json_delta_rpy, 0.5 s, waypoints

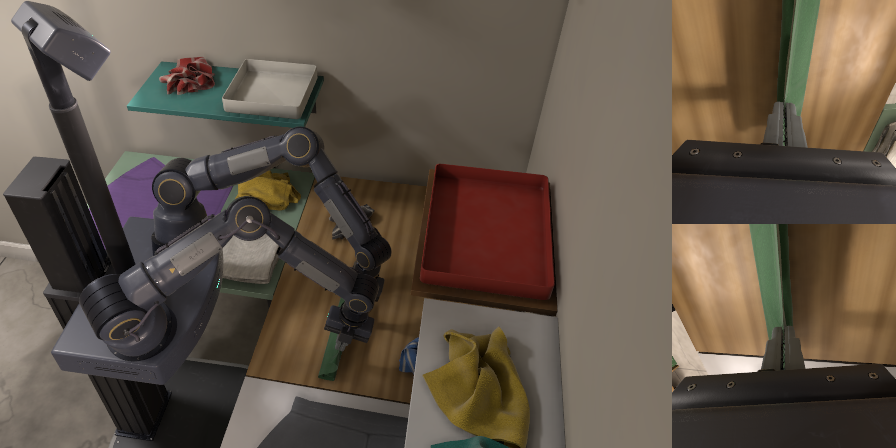R 515 -21 824, -24 1 -97, 97 -5 -24, 2. L 525 110 825, -24 2 -97, -97 6 24, 2. Base. Camera 681 -927 2154, -13 70 -70, 99 16 -2

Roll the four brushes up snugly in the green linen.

{"right": {"position": {"x": 20.0, "y": -1.0, "z": -30.3}, "rotation": {"roll": 1.0, "pitch": 7.4, "yaw": -0.1}, "grip": 0.03}, "left": {"position": {"x": 20.0, "y": -0.7, "z": -30.4}, "rotation": {"roll": 0.4, "pitch": 7.4, "yaw": 0.0}, "grip": 0.03}}
